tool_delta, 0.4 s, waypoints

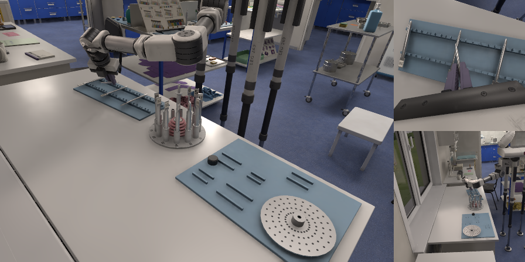R -329 442 1060, 9 87 48, 98 -1 -18, 6. Base. Camera 529, 4 53 85, 100 -7 0

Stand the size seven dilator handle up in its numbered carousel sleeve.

R452604440517456448494 B500500500
